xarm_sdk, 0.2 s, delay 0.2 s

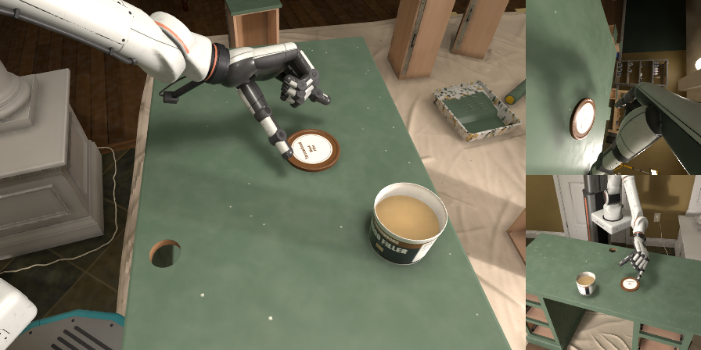R 676 -329 865, 0 -75 -66, 100 -2 3, 97, tips 21 -16 175, 22 143 178, 9 62 106, -14 57 94, -30 55 85. Camera 151 -553 1388, 55 34 -77, 49 -87 -4
arm.set_servo_cartesian([676.5, -329.4, 865.3, 177.7, 49.0, 87.1])
arm.set_gripper_position(605)
arm.move_thumb(21.4, -15.8, 175.2)
arm.move_index(21.8, 143.1, 177.9)
arm.move_middle(8.6, 61.9, 105.6)
arm.move_ring(-13.7, 56.6, 93.7)
arm.move_little(-30.0, 55.5, 85.2)

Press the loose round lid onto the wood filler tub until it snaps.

arm.set_servo_cartesian([698.6, -310.7, 866.6, 179.6, 54.6, 91.8])
arm.move_thumb(21.2, -15.5, 175.3)
arm.move_index(21.7, 148.4, 175.9)
arm.move_middle(8.6, 62.2, 105.3)
arm.move_ring(-13.7, 56.7, 93.7)
arm.move_little(-29.3, 54.8, 84.7)
